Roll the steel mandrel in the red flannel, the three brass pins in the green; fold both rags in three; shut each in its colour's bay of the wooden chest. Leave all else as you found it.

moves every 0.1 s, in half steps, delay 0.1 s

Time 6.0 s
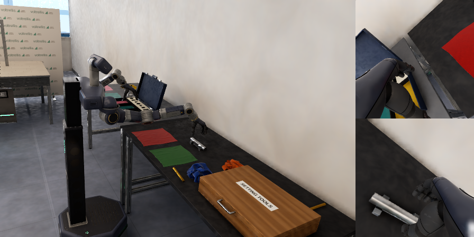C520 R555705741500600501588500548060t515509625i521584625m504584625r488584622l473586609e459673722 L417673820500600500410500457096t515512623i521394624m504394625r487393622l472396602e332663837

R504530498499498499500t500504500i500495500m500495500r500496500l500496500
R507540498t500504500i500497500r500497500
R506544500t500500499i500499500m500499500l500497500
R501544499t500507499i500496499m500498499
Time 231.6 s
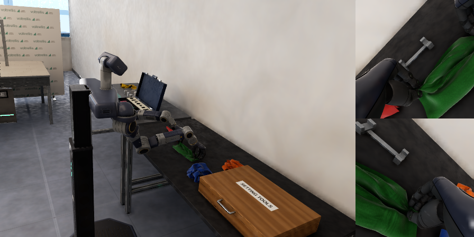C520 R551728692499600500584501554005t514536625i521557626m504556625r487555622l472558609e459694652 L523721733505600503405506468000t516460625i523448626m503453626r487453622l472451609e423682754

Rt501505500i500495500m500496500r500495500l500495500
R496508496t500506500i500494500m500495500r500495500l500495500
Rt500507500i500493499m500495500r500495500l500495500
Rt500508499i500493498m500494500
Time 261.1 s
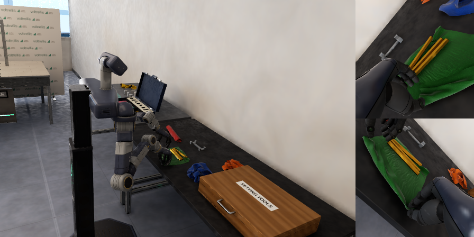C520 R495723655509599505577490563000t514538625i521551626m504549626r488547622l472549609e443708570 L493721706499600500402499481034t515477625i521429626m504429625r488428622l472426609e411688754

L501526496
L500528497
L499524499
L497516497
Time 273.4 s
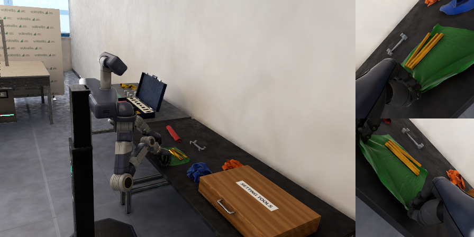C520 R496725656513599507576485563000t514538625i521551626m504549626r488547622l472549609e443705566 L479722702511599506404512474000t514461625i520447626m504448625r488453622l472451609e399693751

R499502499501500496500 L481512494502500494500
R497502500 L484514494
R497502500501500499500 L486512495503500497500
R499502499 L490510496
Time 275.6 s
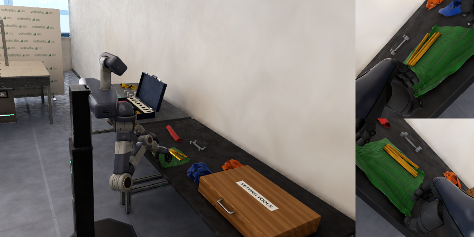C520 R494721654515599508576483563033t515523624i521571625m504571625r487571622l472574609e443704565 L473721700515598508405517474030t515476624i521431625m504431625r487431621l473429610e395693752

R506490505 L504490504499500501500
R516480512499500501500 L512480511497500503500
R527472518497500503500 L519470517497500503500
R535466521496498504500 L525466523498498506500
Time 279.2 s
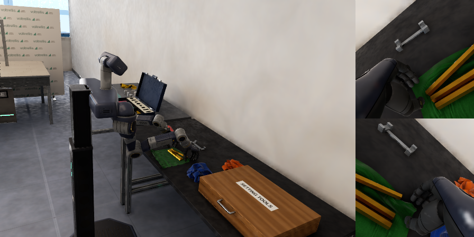C520 R537727681496600504579500561033t515523624i521571625m504571625r487571622l472574609e448700648 L508727723502600496415500448030t515476624i521431625m504431625r487431621l473429610e415693748

hold
hold
hold
R499500499
R499502499 L499500499
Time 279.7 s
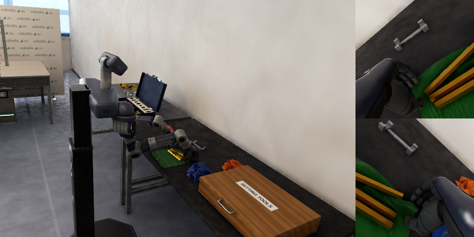C520 R537728681496600504580500561033t515523624i521571625m504571625r487571622l472574609e447700648 L508728723502600496415500448030t515476624i521431625m504431625r487431621l473429610e415693748

R499504499 L499502499
R499504499
R499506499
L500502497
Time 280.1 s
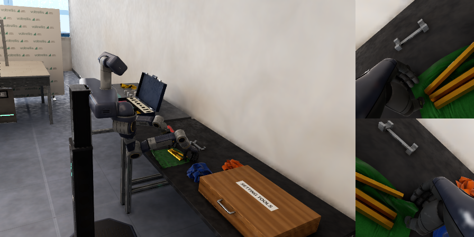C520 R537728681497600504580500561033t515523624i521571625m504571625r487571622l472574609e447700648 L508728723503600496415500448030t515476624i521431625m504431625r487431621l473429610e415693748

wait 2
Rt500504500i500496500m500496500r500495500l500496500 Lt500496500i500503500m500504500r500504500l500504500
Rt500505500i500495500l500495500 Lt500495500i500504500r500505500l500505500
R498504496i500495500m500495500r500495500l500495500 Lm500504500
Rt500504500i500495500m500496500r500494500l500495500 Lt500496500i500504500m500504500r500505500l500506500
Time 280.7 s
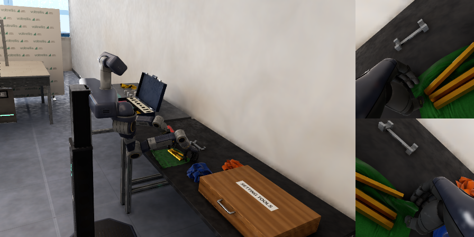C520 R537728681497600504580500561027t515525624i521567625m504568625r487567622l472570609e447700648 L508728723503600496415500448023t515472624i521434625m504435625r487435621l472432610e415693748

Rt500504500i500495500m500496500r500495500l500495500 L499500499t500496500i500504500m500504500r500505500l500506500
Rt500504500i500495500m500496500r500494500l500495500 Li500504500r500505500l500506500
Rt500504500i500495500m500496500r500494500l500495500 Lt500496500i500504500m500504500r500505500l500506500
Rt500504500i500495500m500496500r500494500l500495500 Lt500496500i500504500r500505500l500506500
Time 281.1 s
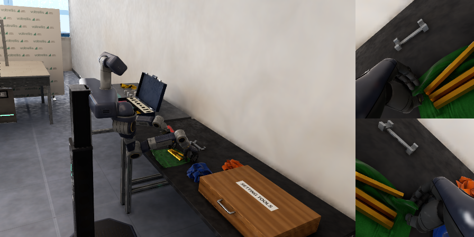C520 R537728681496600504580500561018t515529624i521562625m504563625r487561622l472564609e447700648 L508728723502600496415500448015t515468624i521438625m504439625r487440622l472439610e415693748

Rt499505500i500495500m500496500r500494500l500494500 Lt500496500i500504500m500504501r500505500l500506500
Rt499505500i500494500m500496500r500494500l500494500 Lt500496500i500504500m500504501r500505500l500506500
Rt499505500i500494500m500496501r500494500l500494500 Lt500495500i500504500m500504500r500505500l500506500
Rt500505500i500494500m500496501r500494500l501494500 Lt500495500i500505500m500505500r500505500l501506499
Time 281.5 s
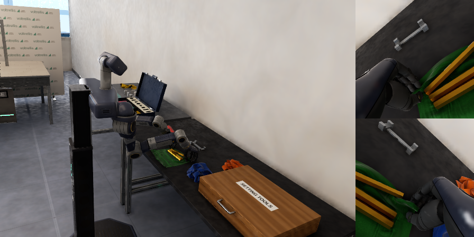C520 R537728681496600504580500561010t515533625i521556626m504559625r487554622l472558609e447700648 L508728723502600496415500448007t515465624i521442625m504444625r487445622l472445610e415693748

Rt500506500i500494499m500495500r500495500l501494500 Lt500495500i500505500m500505500r500505500
R499504499t500506500i500494499m500495500l501494500 Lt499494500i500506500r500505500
Rt500507500m500494500 Lt499494500i500506499m500504500
Rt500502499m500495500 Lt500492499i500507498m500505500
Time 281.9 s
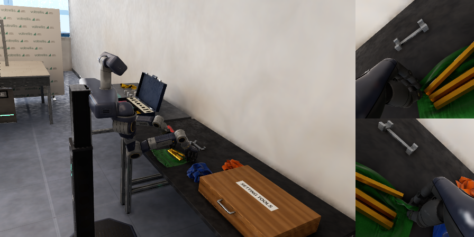C520 R537728681496600504580500561000t515537625i521551626m504553626r487548622l473550610e447700648 L508728723503600496415500448000t515461625i521447626m504449625r487452622l473451609e415693748

Rt500504499i500498500 Lt500494499i500504499m500501500
R500504497t501513496i499494498m500498499 Lt501487495i499508497m500503498
Rt502521493i499490496m501497497 Lt502479492i498512496m500505497
Rt503526490i498487494m501496497 Lt502474489i498515494m500506496
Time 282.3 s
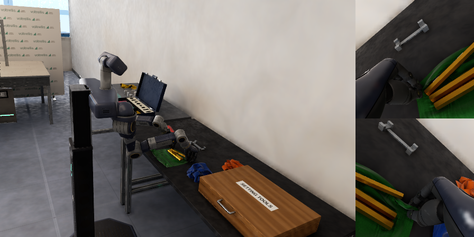C520 R537728681496600504580500561000t515538625i521550626m504549626r487547622l473548609e448700648 L508728723502600496415500448000t515461626i522448626m504450626r487453622l473451609e415693748

L499500499m501506497
R499504499
Ri499486494 L499502499
hold
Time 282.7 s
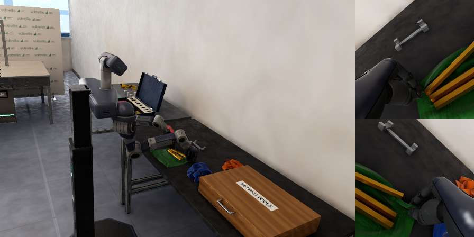C520 R537728681496600504580500561000t514541625i520551626m504550625r487547622l473548609e447700648 L508728723503600496415500448000t515461626i522449626m505451625r487453622l473451609e415693748

hold
hold
R499506499
hold
hold
R499504499
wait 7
R497500497 L499498499
R497494497 L499494499
R498488496 L499490499
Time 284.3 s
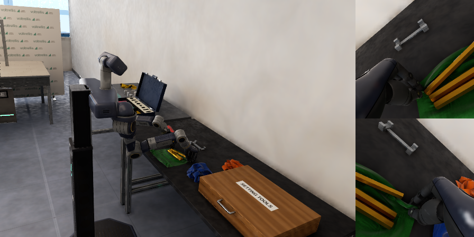C520 R537728681496600504580500561000t514541625i520551626m504550625r487547622l473548609e447700648 L508728723502600496415500448000t515461626i522449626m505450625r487453622l473451609e415693748

R498484496 L498488496
R497484497 L498486496
R499486499501498499500 L499486499
R499486499 L499488499
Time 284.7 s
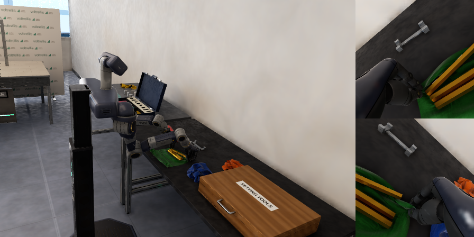C520 R536725681497600504579500561000t514541625i520551626m504550625r487547622l473548609e448700648 L508726723502600496415500448000t515461626i522449626m505450625r487453622l473451609e416692748

R498486496 L499490499
R498490496 L499492499
R499496499
hold
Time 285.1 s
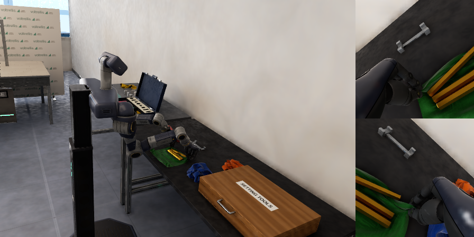C520 R536723681497600505579500561000t514541625i520551626m504550625r487547622l473548609e448699649 L508724723502600496415500448000t515461626i522449626m505450625r487453622l473451609e416692749

hold
R504498501
R510498504
R513498506
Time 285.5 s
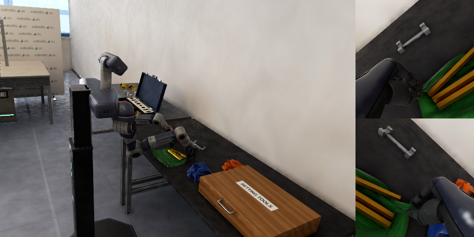C520 R537723681497600505579500561000t514541625i520551626m504550625r487547622l473548609e449699649 L508724723502600496415500448000t515461626i522449626m505450625r487453622l473451609e416692749

R516498509499502499500 L500498497499500499500
R518498510
R515500508 L499498499
R513498506 L500498500
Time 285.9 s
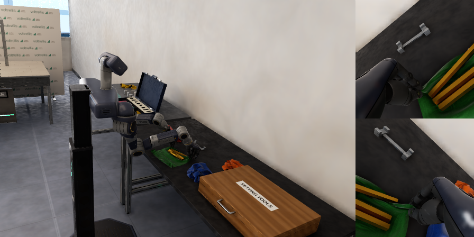C520 R541723684497600504580500561000t514541625i520551626m504550625r487547622l473548609e452697651 L508724723503600495415500448000t515461626i522449626m505450625r487453622l473451609e416692748

R512498505
R507498504
R503500503
R499496501 L500498497503500500500
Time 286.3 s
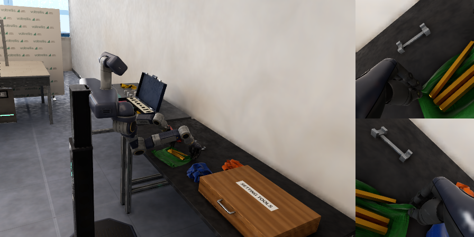C520 R543723685497600504580500561000t514541625i520551626m504550625r487547622l473548609e453696652 L508724723503600495415500448000t515461626i522449626m505450625r487453622l473451609e416692748

R497492500500500497500 L500496497504502498500
R496488499497498495500 L499496499506502500500
R494484500497498495500 L499494499506502500500
R494480500500498494500 L500494497506504500500
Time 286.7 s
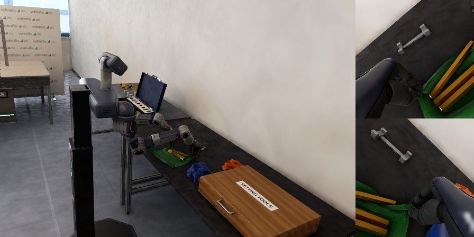C520 R543721685500600502579499561000t514541625i520551626m504550625r487547622l473548609e453696652 L508723723503600498414502449000t515461626i522449626m505450625r487453622l473451609e417691749

R494480498500498494500 L499494499506504500500
R493482496 L499494499504504498500
R493484496500500497500 L499494499504504498500
R493486493500500497500e495498506 L497494497503504500500
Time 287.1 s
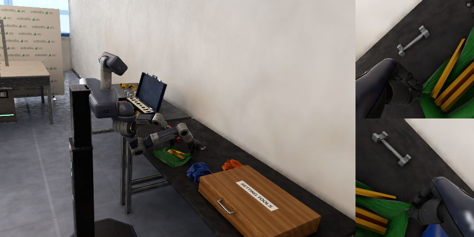C520 R542718686503600502578497562000t514541625i520551626m504550625r487547622l473548609e451696652 L508722723504600501413504452000t515461626i522449626m505450625r487453622l473451609e417691749

R491488492500498497500 L497494497501504499500
R488488492 L496494499501506499500
R488488489501500499500 L494496498501506499500
R488490489503500497500 L493496496503506497500
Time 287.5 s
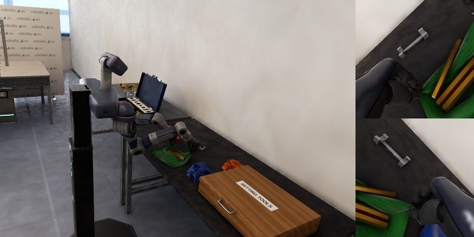C520 R540715684505600502578495563000t514541625i520551626m504550625r487547622l473548609e450697652 L508722723505600503411505455000t515461626i522449626m505450625r487453622l473451609e416691750

R487490488 L493496496
R488492489501498499500 L493496496501504499500t502475490
R491494492 L496496496
hold
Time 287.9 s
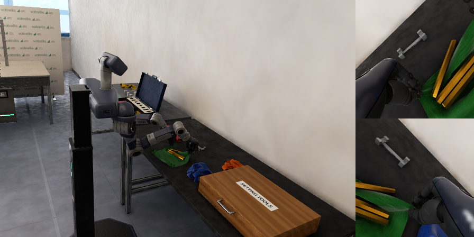C520 R538714683506600503577493563000t514541625i520551626m504550625r487547622l473548609e448698650 L507721722506600503409507458000t515461626i522449626m505450625r487453622l473451609e414691750

hold
hold
hold
hold
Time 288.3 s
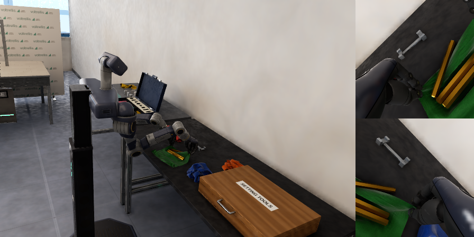C520 R537714682506600503577493563000t514541625i520551626m504550625r487547622l473548609e448698650 L507721722506600503409507458000t515461626i522449626m505450625r487453622l473451609e414691750

R500504497499500501500 L499500499
R501508499497500503500 L500502500497502503500e503492505
R504514498496500507500 L501506501498502506500e507490507
R506518500495500509500 L503506503498500506500
R506522500495500509500 L504508501496500507500
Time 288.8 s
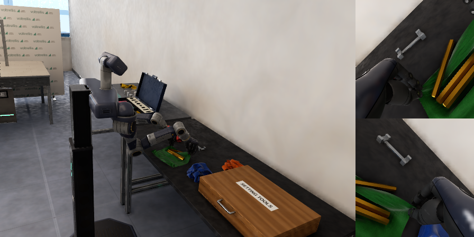C520 R538717682502600501578498563000t514541625i520551626m504550625r487547622l473548609e450697651 L507722722504600502409504459000t515461626i522449626m505450625r487453622l473451609e415690751

R504522501495500509500 L503508500496500507500
R506522500495500509500 L503508500496500507500
R506520500495500509500 L503508503496500507500
R506522500495500509500 L503508503495500506500
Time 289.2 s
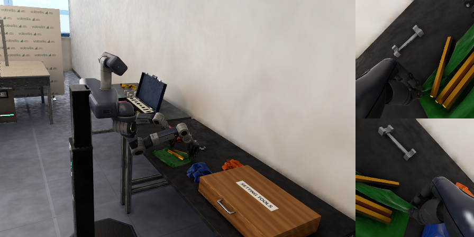C520 R539722683495600497577506563000t514541625i520551626m504550625r487547622l473548609e453696652 L508724723498600499409497459000t515461626i522449626m505450625r487453622l473451609e418689751

R504522501495498509500 L503508500495500506500
R503516500496500507500 L503506500498500506500
R503510500498500506500 L501504499499500504500
R501504499
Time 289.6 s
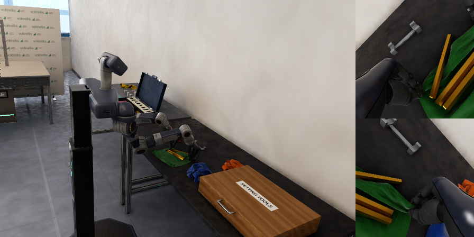C520 R540726683489599493577513563000t514541625i520551626m504550625r487547622l473548609e456694653 L509726724493600496409492459000t515461626i522449626m505450625r487453622l473451609e419688751

hold
L499498499
R499500499
Rt503522491l500501500 Li497513495r500499500
R503498500t503513495i500493497m500500499r500505500l499505500 L501496501t501484493i498506497m500500498r500495500l499495501
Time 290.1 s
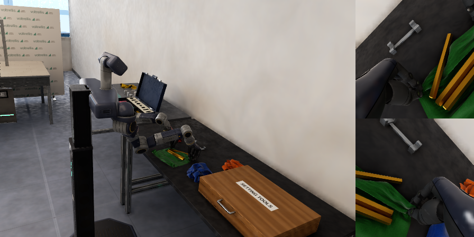C520 R540726683488599493576514563000t514541625i520551626m504550625r487547622l473548609e456694653 L509726723493600496409492459000t515461626i522449626m505450625r487453622l473451609e419688751

R504494501t502498499i501506500m500510500r500510500l498511501 L503494503t501500498i500492501m499490500r500488501l498489501
R504492501t501487500i501515500m500512500r499518500l499518501 L503492503t501512499i501485501m499483501r500485501l499482501
R501490501t501484500i500516500m500512500r500514500l500516500 L503492503t501514499i500484500m500485500r500482501l500486500
R500488500t500485500i500513499m500510500r501508499 L501490501t500514500i500487499m500490500r500489499l501492499
